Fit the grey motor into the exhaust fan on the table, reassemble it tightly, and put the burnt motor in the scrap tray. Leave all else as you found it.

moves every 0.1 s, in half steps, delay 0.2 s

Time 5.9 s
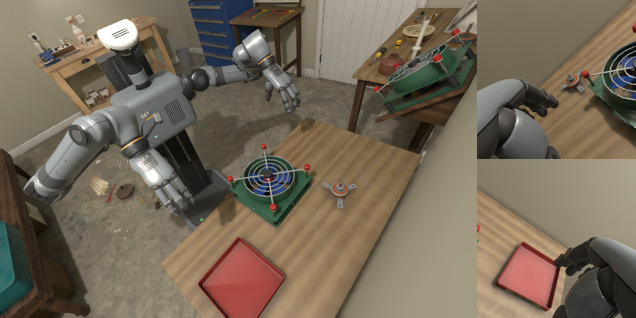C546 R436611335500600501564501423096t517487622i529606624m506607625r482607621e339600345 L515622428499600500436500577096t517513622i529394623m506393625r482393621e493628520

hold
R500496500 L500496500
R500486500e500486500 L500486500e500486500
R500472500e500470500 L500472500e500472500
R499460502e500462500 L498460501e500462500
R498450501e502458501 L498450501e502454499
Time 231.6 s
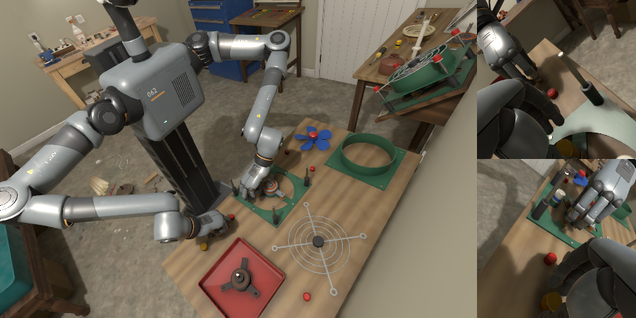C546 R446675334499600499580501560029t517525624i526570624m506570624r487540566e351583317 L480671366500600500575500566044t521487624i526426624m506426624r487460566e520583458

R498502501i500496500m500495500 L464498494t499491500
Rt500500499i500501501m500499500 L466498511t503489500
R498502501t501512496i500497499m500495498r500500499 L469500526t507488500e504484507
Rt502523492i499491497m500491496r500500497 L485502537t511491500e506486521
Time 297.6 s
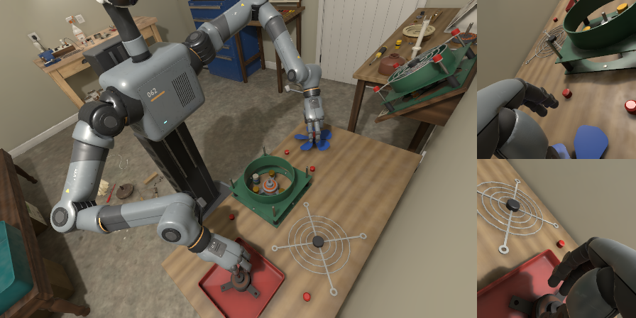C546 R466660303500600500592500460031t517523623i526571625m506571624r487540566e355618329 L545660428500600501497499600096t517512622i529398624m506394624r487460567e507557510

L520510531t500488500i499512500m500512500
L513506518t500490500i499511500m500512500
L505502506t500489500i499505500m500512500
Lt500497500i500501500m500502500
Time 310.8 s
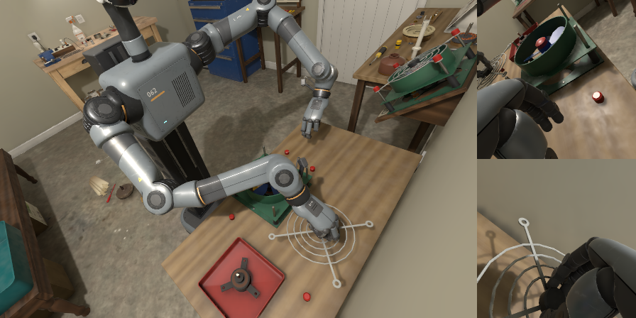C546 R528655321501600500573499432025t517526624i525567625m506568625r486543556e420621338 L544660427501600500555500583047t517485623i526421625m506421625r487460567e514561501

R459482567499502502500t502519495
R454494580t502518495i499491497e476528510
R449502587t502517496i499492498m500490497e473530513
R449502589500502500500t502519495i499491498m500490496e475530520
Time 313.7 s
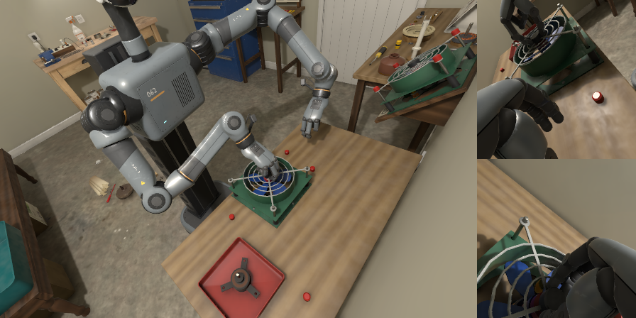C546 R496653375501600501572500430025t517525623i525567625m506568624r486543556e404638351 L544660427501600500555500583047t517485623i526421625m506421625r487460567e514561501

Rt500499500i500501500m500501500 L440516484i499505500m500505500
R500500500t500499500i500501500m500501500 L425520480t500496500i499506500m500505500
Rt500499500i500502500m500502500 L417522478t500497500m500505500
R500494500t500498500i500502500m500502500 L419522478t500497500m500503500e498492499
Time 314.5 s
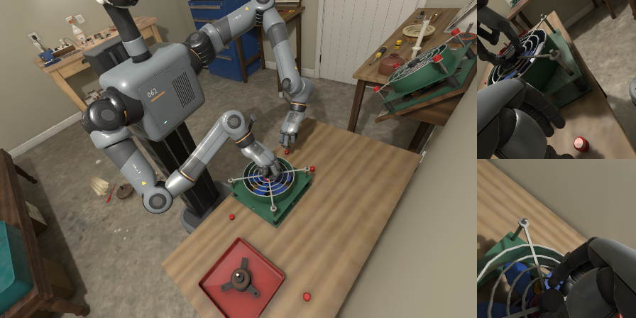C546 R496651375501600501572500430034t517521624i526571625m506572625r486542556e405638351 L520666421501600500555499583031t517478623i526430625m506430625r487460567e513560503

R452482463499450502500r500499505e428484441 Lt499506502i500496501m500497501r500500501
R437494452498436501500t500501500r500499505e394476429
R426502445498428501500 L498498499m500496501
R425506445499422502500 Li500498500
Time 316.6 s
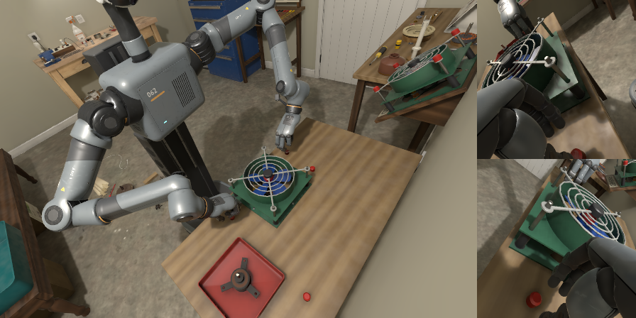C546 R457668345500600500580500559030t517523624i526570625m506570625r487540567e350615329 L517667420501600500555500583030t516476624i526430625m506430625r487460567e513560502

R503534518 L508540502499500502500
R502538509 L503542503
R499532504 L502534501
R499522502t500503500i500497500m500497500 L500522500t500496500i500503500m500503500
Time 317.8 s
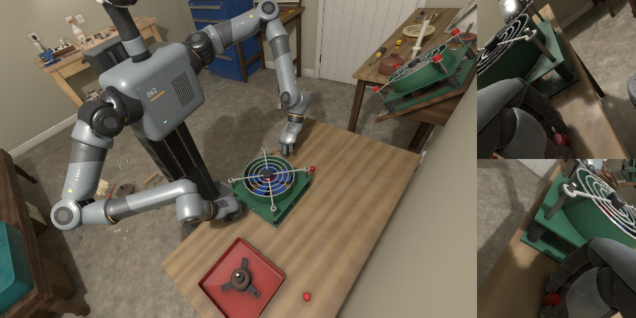C546 R457678349500600500581500559015t517530624i525562625m506561625r487540567e351620332 L518679421500600500555500583014t517469625i525437625m506439625r487460567e516567498

Rt501511497i500496498m500496498r500500497 L500502500t501484495i499506498m500505497r500500497
R501498498t501514496i500494498m500494497 L498500499t501484495
R500494500t502512496r500500497 L498496499i499507498m500506497r500500497
R500488500t501512496i499493498m500493497r500500497 L500490500m500507497r500500497
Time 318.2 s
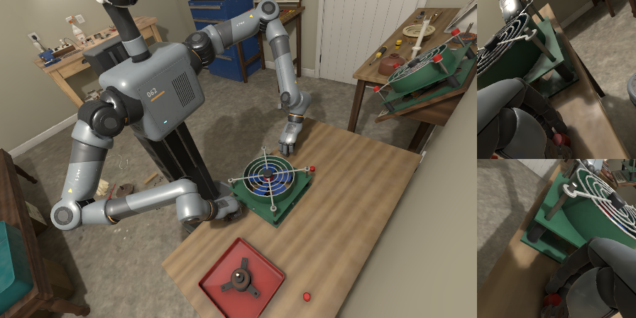C546 R457678349500600500581500559013t517531623i525560624m506560624r487540565e351620332 L518679421500600500555500583012t517468624i525438625m506440625r487460565e516567498

R500484500r500500497 L500484500i499508498r500500497
R500482500r500500497 L499482502r500500497
R500480500 L500480500e498484501
R500482500t502512497m500494498r500501497 L500482500r500499497
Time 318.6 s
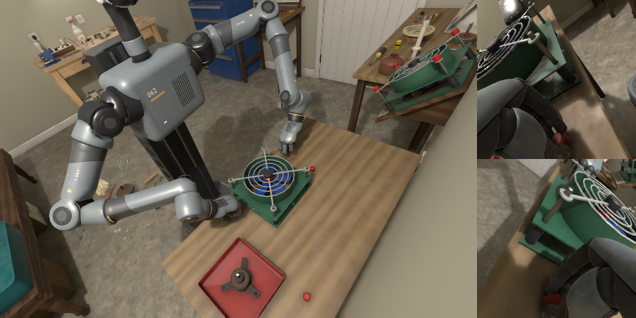C546 R457676349500600500580500559012t517532623i525560625m506560624r487540561e351619332 L518676421500600500555500583011t517467624i525438625m506440625r487460561e515565500

R500490500 L500490500
L500496500
Rr500501499 Lr500499499
hold
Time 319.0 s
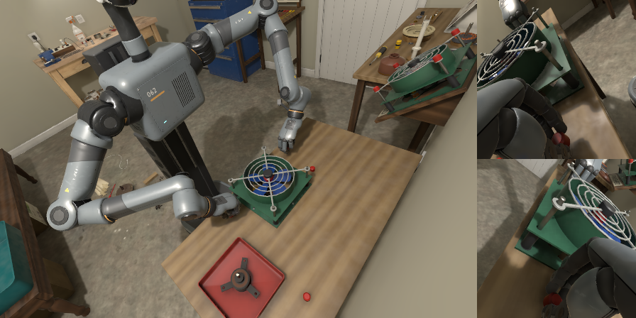C546 R457673349500600500581500559012t517532623i525560625m506560625r487541558e351618331 L518674421500600500555500583011t517467624i525438625m506440625r487459558e515563500

R500496500500498500500t501515495i499492497m500493497r500501499 L498496499t502484495i499509497m500509496r500499499
R501478504500494500500t502523492i499488496m500489495 L493482496500506500500t503476491i499513495m500512494
R500454508500490500500t503525490i499487495m500488494 L488462492500516500500t503474490i499514495m500513494
R502430513500486500500 L479436487500524500500
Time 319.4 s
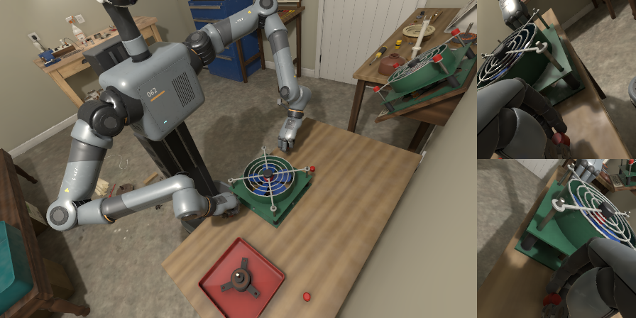C546 R457672349500600500580500560011t517532623i525560624m506560625r487542557e351618331 L518673421500600500556500583011t517467624i525438625m506440625r486458557e514563500

R503416518500480500500 L473420486502530501500
R504424528500466500500e535488475 L471428485502532501500e495474496
R507442540500452500500 L472442483500534500500e501480488
R511454553502438501500 L465450477500544500500e509488476
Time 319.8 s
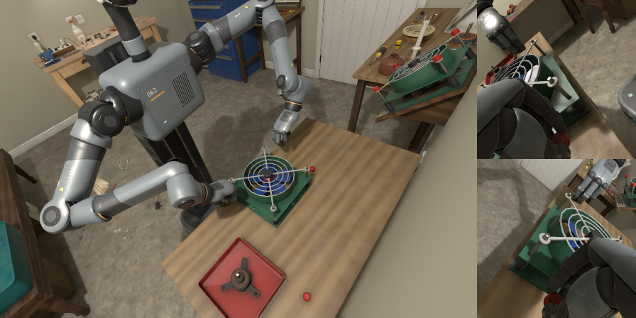C546 R458654353500600499568500574010t517533623i525560624m506560624r486542557e356613325 L512657418500600500573500569010t516466624i525439625m506440624r486457556e513557501

R513464562501430502500 L452458471500556500500e517492457
R514476560499428502500 L445468467502564501500e523494436
R511486555500428500500 L444476465502566501500
R507492546502442501500 L454488472500556500500
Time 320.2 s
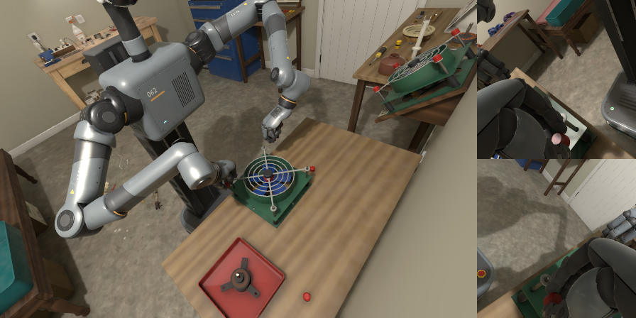C546 R460647364500600499529501596010t517533623i525560624m506560624r486542557e368613321 L504648413501600500592500540010t516466624i525439625m506440624r486457556e514555497

R506494537502456501500 L466494480499540502500
R504496522500476500500 L482496491499520502500
L494498498500506500500
hold
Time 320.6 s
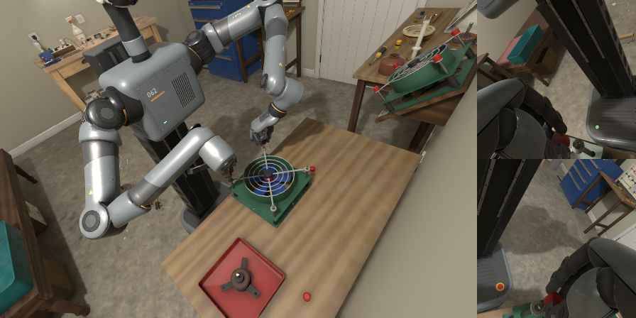C546 R462645374501600500489500599010t517533623i525560624m506560624r486542557e386614320 L495645407500600500600500504010t516466624i525439625m506440624r486457556e518556483

hold
R495512496 L499512504
R493524496 L499524510
R495528496 L500530508
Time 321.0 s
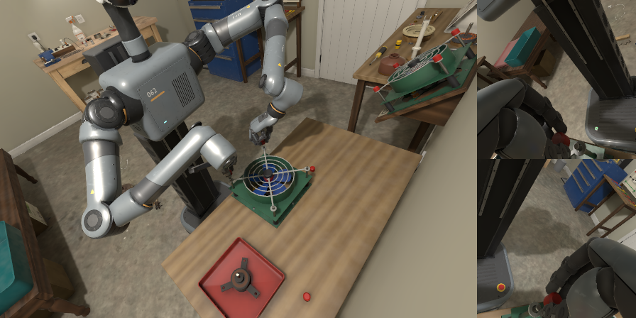C546 R461646374501600500489500599010t517533623i525560624m506560624r486542557e387615320 L495646408500600500600500503010t516466624i525439625m506440624r486457556e519557483

R498526499 L501530504
R500522500 L500526500e503506490
R500518500 L500520500
L500510500
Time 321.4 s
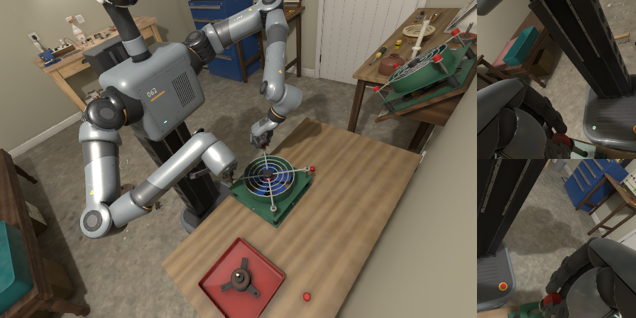C546 R461651373500600500489500599010t517533623i525560624m506559624r486542557e385616321 L495652409500600500600500503010t516466624i525439625m506441624r486457556e519559482

hold
R500504500
hold
Rt503519494i499490497m500491496
R500502500t501506498i500497499m500497499
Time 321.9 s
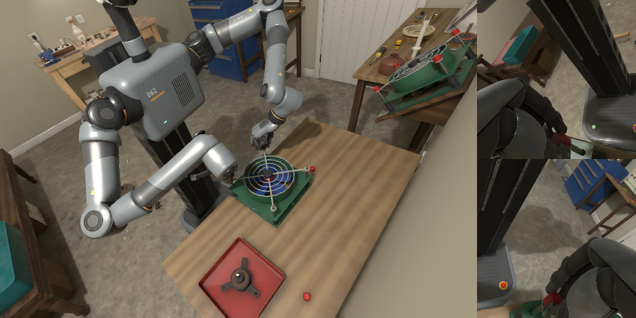C546 R461652373501600500489500599010t517533623i525559624m506559624r486542557e385616321 L495653409500600500600500503010t516466624i525439625m506441624r486457556e519559481

R500500500t500499500i500501500m500501500
Rt500499500i500501500m500501500
R500500500t500499500i500502500m500502500
R500498500t500498500i500502500m500502500 Lt505474490
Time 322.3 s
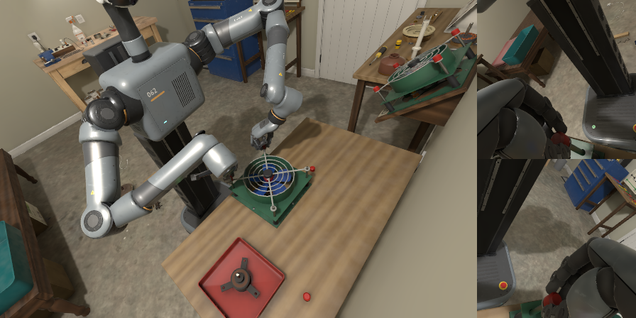C546 R461652373501600500489500599014t517531623i525561625m506561624r486542557e385617321 L495653409500600500600500503010t516466624i525439625m506441624r486457556e519559481

R500496500t500495500i501505500m500506500r500499502
R500484500t500495500m500506500r500499505
R500476500t500503500i500497500m500497500r500498510
R500478500m500495500
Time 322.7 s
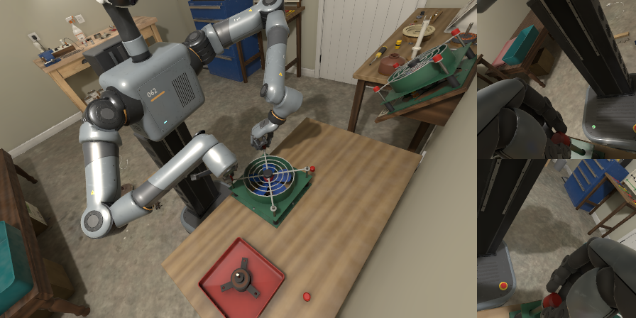C546 R461652373501600500489500599019t517528623i525564625m506563624r487542557e385616321 L495653409500600500600500503010t517466624i525439625m506441624r486457556e519559481

R500484500
R500492500t500504500i500495500m500495500
R500496500t500503500i500495500m500495500
Rt500503500i500495500m500495500
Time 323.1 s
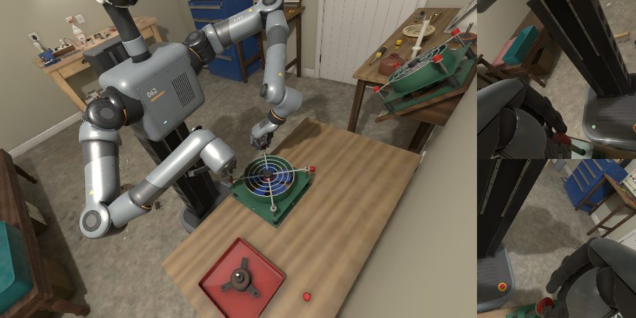C546 R461647373501600500489500599014t517531623i525561625m506561624r487540567e385615320 L495653409500600500600500503010t517466624i525439625m506441624r486457556e519559481

R500502500t500504500i499495500m500495500
R500506500i500495500m500495500
R501510498t500504500m500496500
R501514498t500504501i500497500m500497500
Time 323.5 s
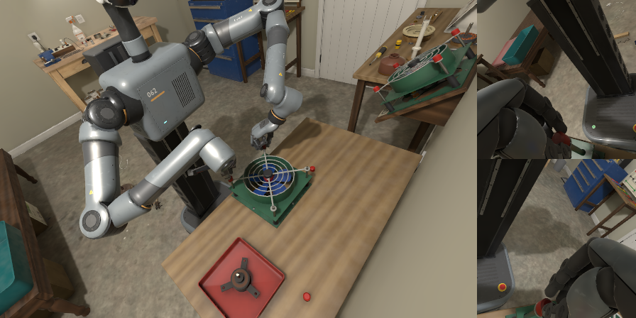C546 R461647373501600500489500599003t517535623i524555625m506555625r487540567e385615320 L495653409500600500600500503010t517467624i525439625m506441624r486457556e519559481

R501516498t500504500
R501520498t500505500
R501526496t501509497i500494498m500498499r500500499
R502528494t502519493i499490496m500494498r500500497 Lt503474490i499514495m500511495
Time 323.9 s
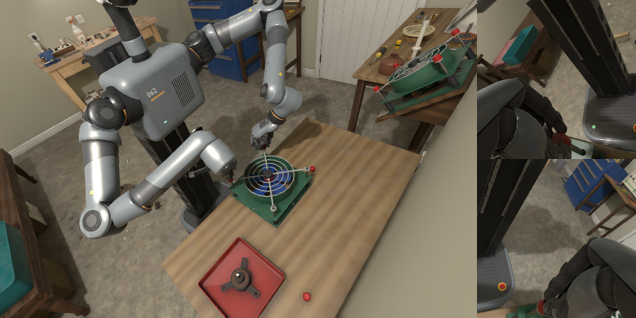C546 R461649373501600500489500599000t517539624i524552625m506549623r487540567e385616321 L495653409500600500600500503010t517467624i525439625m506441624r486457556e520559481

R502530494t504526488i499484494m500490496
R502532494m500491496r500500497
R501530496r500500497
R501520498t503520491i499486494m500495497r500500497
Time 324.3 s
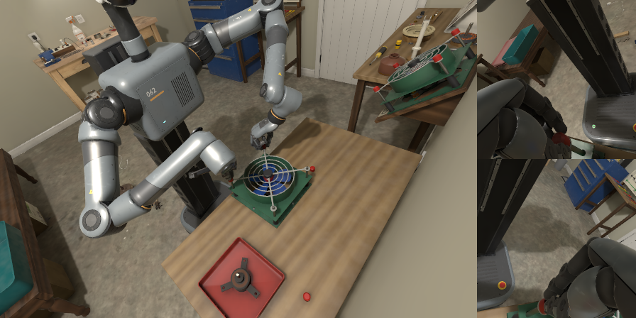C546 R461650373502600499489501599000t517541623i524552625m506546622r487540564e385616321 L495653409501600500600499503010t517467624i525439624m506441624r486457556e520559481

R500508500t502517493i499488495m500497498
R500494500t502512495i499492497m500501500r500500501
R500482500t501500499i500502499m500509502r500500503
R500482500t500492501i501512501m500513502r500500505
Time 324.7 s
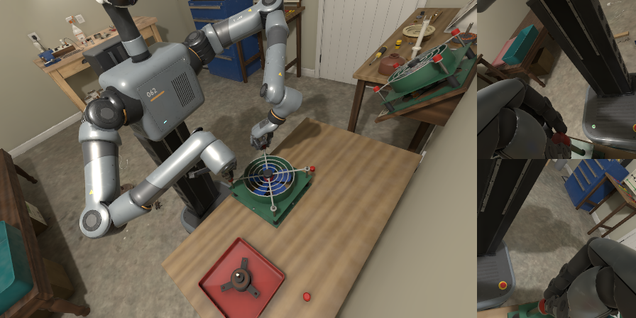C546 R461649373501600499489501599000t517541623i524552625m506546622r487540561e385616321 L495653409500600500600500503010t517467624i525439624m506441624r486457556e519559481

Rt500491501i501509500m500512502r500500504
Rm500507501
hold
R501498498t500498500i500502499m500502500 Lt502480493i499510496m500508496
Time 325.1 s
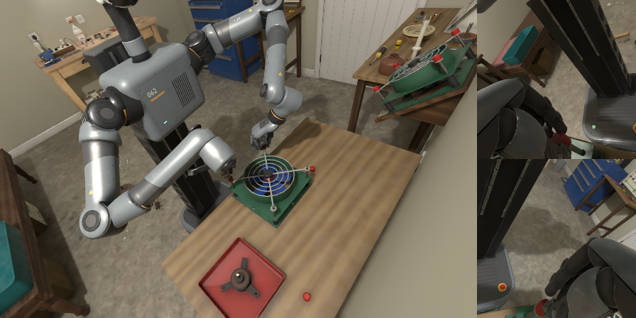C546 R461647373501600500489500599007t517536623i525560625m506559624r487540566e386615320 L495653409500600500600500503010t517467624i525439624m506441624r486457556e519559481

R504490495500502500500t500493500i501507500m500507500 Lt500493498i500504499m500503499
R508482486500508500500t500491500i501509500m500509500 L500502500t500501500i500499500m500499500
R520488466502522501500 Lt500501500i500499500m500499500
R530496446502536501500 L500500500t500501500i500498500m500498500
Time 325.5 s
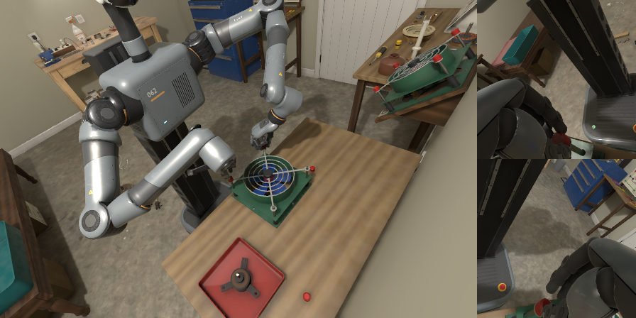C546 R461645372501600500490500600019t517529624i525565625m506565624r487540566e386614320 L495653409500600500600500503011t517467624i525438625m506440624r486457556e519559481

R539502430500548500500 Lt500502500i500498500m500498500
R547506418500558500500 L500496500t500506500i501495500m500494500r500501502
R551510413500560500500 L500486500i501494500m500494500r500501505
R551510411500560500500 L498478499t500495500i500503500m500503500r500502510
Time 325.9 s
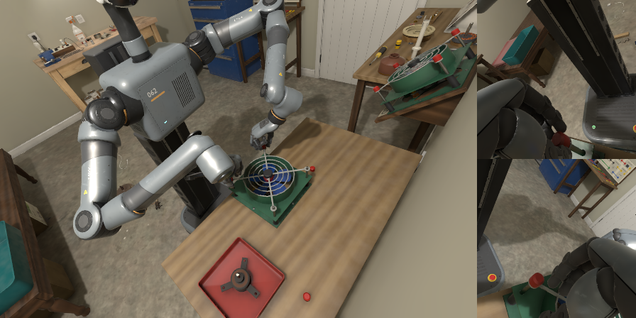C546 R468644359500600500521500598030t517524623i526570625m506570624r487540566e381613319 L495653409500600500600500503017t517470624i525436625m506438625r486457556e519559481

R549510410499560498500 L496480501i500505500m500505500
R549514410499560498500 L495486503t500493500m500505500
R551518413498560499500 L496492501t500494500i499505500m500505500
R551522413498560499500 L498496499t500494500i500505500m500505500
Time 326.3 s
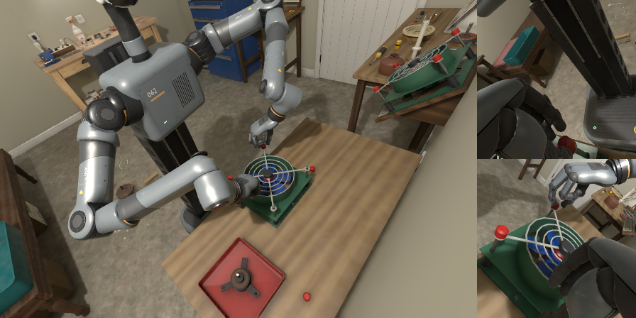C546 R479647339500600501562500578030t517524623i526570625m506570624r487540566e380612319 L494649409500600500600500503014t517468624i525436625m506438625r487460566e519558483

R551528413499560498500 Lt500494500i500505500m500505500
R550534415499560498500 L502502501t500494500i499506500m500505500
R549536418499558498500 L500506500i499505500m500505500
R549534418498556499500 L500510500i499506500m500504500
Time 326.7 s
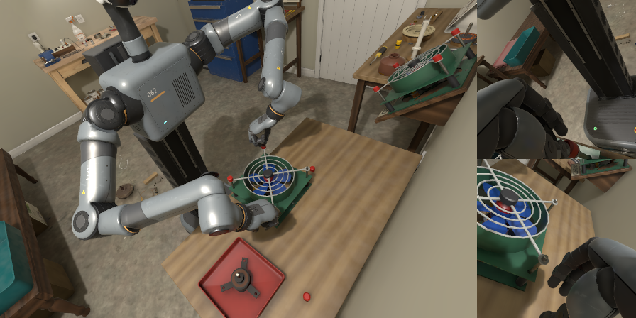C546 R490652320500600501591500542030t517524623i526570625m506570624r487540567e383614320 L494648409500600500600500503001t517461624i524442625m506444625r487460567e519557483

R549534418498556499500 L502514501t501493497i500504498m500503498r500500499
R549536417498558499500 L502518501t501490497m500503498r500500498
R549536417498558499500 L502524501
R548532422497554497500 L499528502r500500498
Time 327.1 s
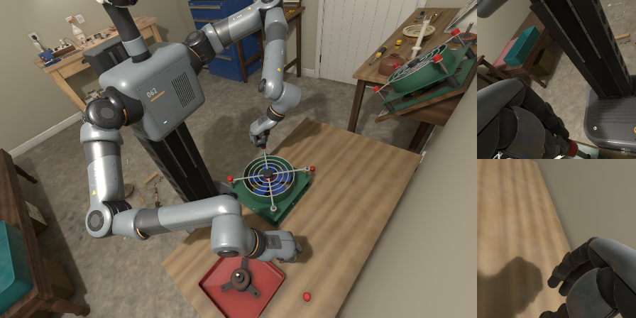C546 R499659304500600501600500506030t517524623i526570625m506570624r487540567e390616322 L494649409500600500600500503000t517459624i524447625m506448625r487460567e519558483

R539528438496544499500 L499532502
R529522457498530499500 L501536502
R519514477498516499500 L501538502e504512485
hold
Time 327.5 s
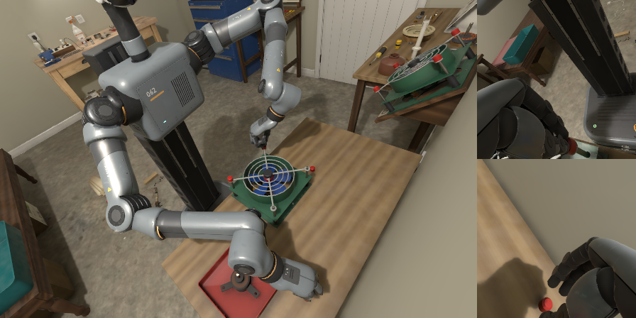C546 R508666287500600500594500466030t517524623i526570625m506570624r487540567e402618325 L494650408501600499600499503000t517459624i524446624m506448624r487460564e519558482

L501528502
L499516504t501491497r500500499
L499500504t501495498i500500501m500500499r500499500
L497488503t500503499i500496501m500495501r500500502
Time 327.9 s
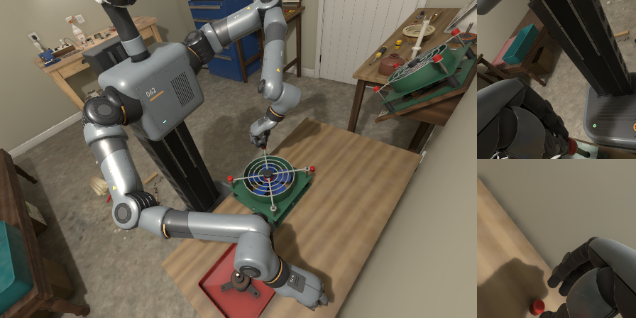C546 R510667284501600500592499460030t517524623i526570625m506570624r487540567e405618326 L494650408501600499600499503000t517459624i524446624m506448624r487460564e519558482

L495486503t500509500i501493501m500492501r500500503
Lm500492501
R502500501 Li500496500m500496500
R504502501
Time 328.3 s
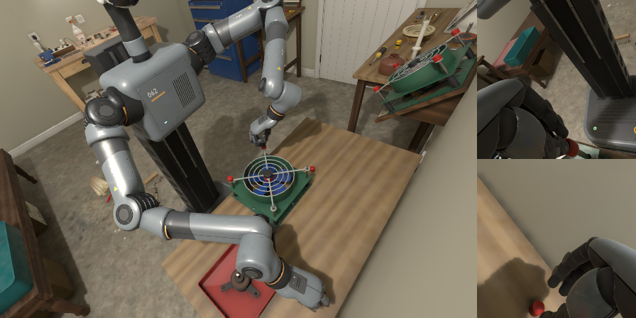C546 R511668284500600500592500460030t517524623i526570625m506570624r487540567e405618326 L494648409500600500600500503001t517461624i524443625m506443624r487460565e519557483

hold
hold
R501516498 L504490499500496500500t500504500i500496500m500496500
R504534495 L511482497500490500500t500510500i501491500m500491500
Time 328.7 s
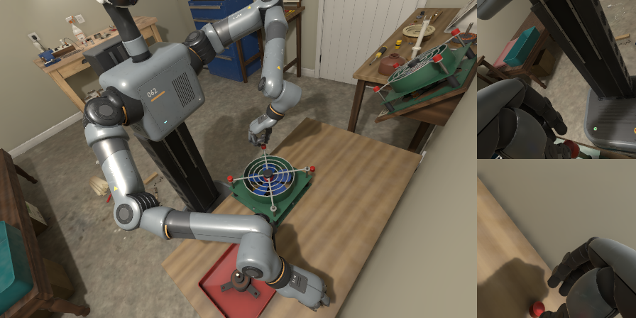C546 R511668284500600500592500460030t517524623i526570625m506570624r487540567e405618326 L494648409500600500600500503011t517467624i525439625m506439624r487459566e519557483

R504542495502500501500 L519486493500478500500
R502540499 L528494489500464500500
R502532501 L544500484500444500500m500498500e492494527
R500522500t500504500i500497500m500497500 L560502480500428500500e490490528
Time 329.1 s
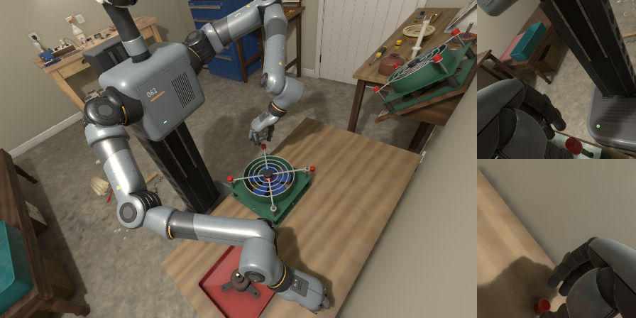C546 R512675283500600501592500460030t517524623i526570625m506570624r487540567e408619328 L497645408500600500599500515028t517476624i526431625m506431624r487459566e518556487

R500512500t500506500i499495500m500495500 L563504479500420500500e488488528
Ri499495500m500495500 L558508480498418499500e487488530
R500502500t500504500i499494500m500495500 L558510480498416499500e488488526
R500502500t500504500i499494500m500495500 L559510478498418499500e491480510
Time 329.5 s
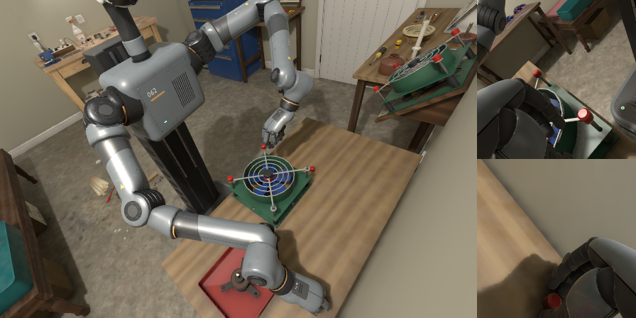C546 R512679283500600500592500460024t517527623i525567625m506568625r487540567e409619329 L508646404500600501581500559030t517477624i526430625m506430624r487459566e516554491

R500504500i499494500m500495500 L552508480498428499500e492474498
Rt500502500i499494500m500495500 L545508482498438499500e494462479
Ri500498499m500499499 L538510484500448500500e496456463
Rt501507498i500497498m500498498r500500499 L529510488500462500500e496462463
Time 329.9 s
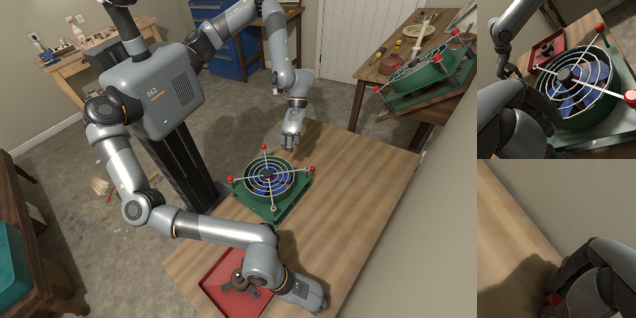C546 R512679283500600500592500460014t517530624i525560625m506561625r487540567e409619329 L522648399500600500527500596030t517477624i526430625m506430624r487459566e514548492

Rt501513497i500495498m500496498r500500497 L521512492499472498500e501490482
Rt502515496i499494498m500495498 L517514492501478498500
Rr500500497 L517514492500478500500
R500502500t501513496i499492498m500494498r500500497 L524516495498474499500
